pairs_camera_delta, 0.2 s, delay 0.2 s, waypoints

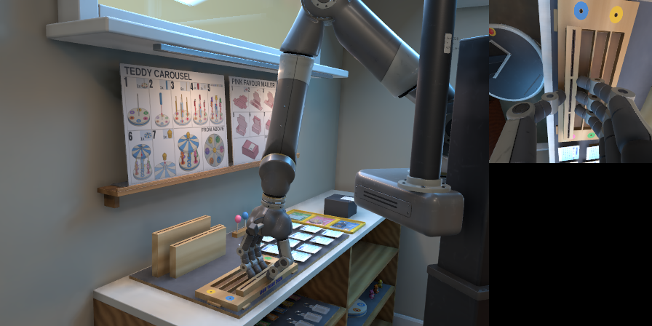R 52 277 1067, -11 97 21, -83 -21 52, 16, tips 0 -20 174, 30 19 177, 0 19 177, -30 19 177. Base. Camera 478, 3 -99 -14

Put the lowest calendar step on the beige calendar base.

position x=+0 y=+0 z=+0 rotation rx=-0.3 ry=+0.2 rz=-0.4 grip=+1 thumb thumb_x=+0 thumb_y=-2 thumb_z=+0 index index_x=+0 index_y=+2 index_z=+0 middle middle_x=+0 middle_y=+2 middle_z=+0 ring ring_x=+0 ring_y=+1 ring_z=+0 | base forward=+0 left=+0 turn_left=-0.1
